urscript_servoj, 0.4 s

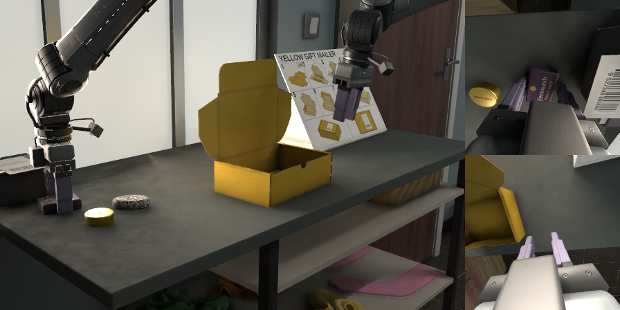R joints 13 37 -74 110 -39 -64 104, 210 -90 144, 13 9 -99, 19 -98 -7, 36. L joints 20 27 16 20 -27 -45 79, 367 556 16, 0 0 -100, 100 -9 0, 65. Torso joints 768. Base. Camera -664 906 384, 77 -58 -25, -60 -80 1
servoj([0.2196, 0.6516, -1.2952, 1.9134, -0.6728, -1.1191, 1.8114]) # right
rq_move(156) # right
servoj([0.3510, 0.4759, 0.2752, 0.3447, -0.4732, -0.7785, 1.3871]) # left
rq_move(79) # left
set_torso([0.768])
set_base([0.000, 0.000, 0.0000])

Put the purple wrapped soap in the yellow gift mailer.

rq_move(112) # left
set_base([0.000, 0.000, -0.0004])
